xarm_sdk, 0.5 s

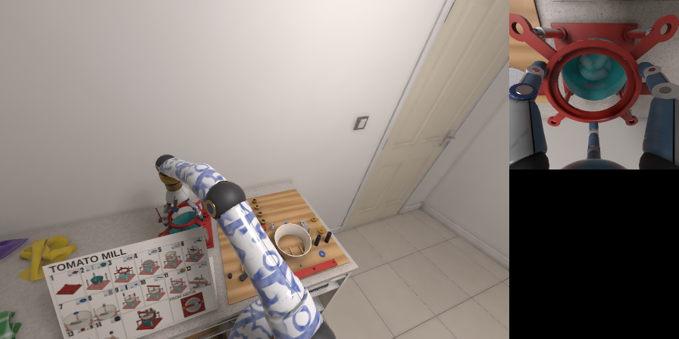R 599 276 1037, -1 1 -100, 50 86 1, 138, tips 0 -80 147, 66 37 147, -65 37 147. Base. Camera 25 126 1621, 78 -24 -57, -30 -96 0
arm.set_servo_cartesian([598.7, 275.9, 1037.3, 179.6, -0.6, 149.9])
arm.set_gripper_position(825)
arm.move_thumb(0.0, -80.2, 147.0)
arm.move_index(66.1, 37.3, 147.0)
arm.move_middle(-65.1, 36.7, 147.4)
base.move(0.0, 0.0, 0.0)

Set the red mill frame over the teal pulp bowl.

arm.set_servo_cartesian([602.1, 280.1, 1023.9, 178.6, -0.4, 149.9])
arm.set_gripper_position(735)
arm.move_thumb(0.0, -56.9, 151.9)
arm.move_index(31.1, 17.3, 150.0)
arm.move_middle(-31.8, 19.2, 150.4)
base.move(0.0, -0.1, 0.0)
